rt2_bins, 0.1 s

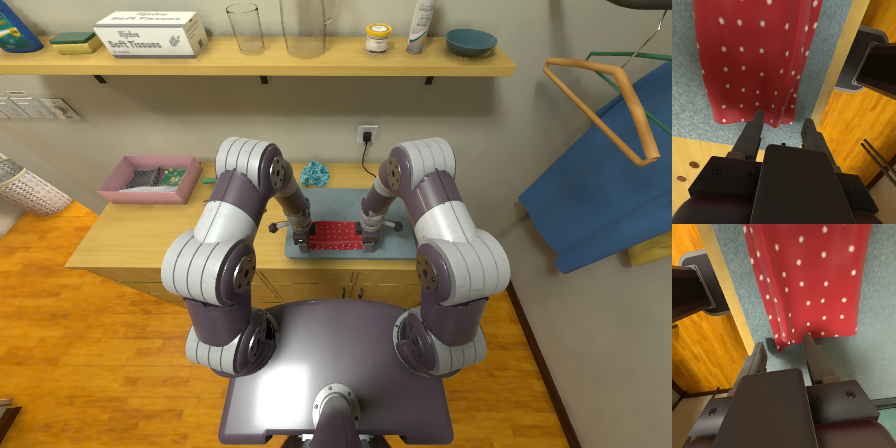R 403 -111 946, 0 -1 -100, 100 0 0, 54. L 399 113 945, 1 0 -100, -100 0 -1, 54. Base. Head 0 57. Camera 13 0 1678, 54 0 -84, 0 -100 0

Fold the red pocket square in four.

0 126 129 129 128 128 128 110 126 128 128 128 128 128 108 128 128 128 128 128
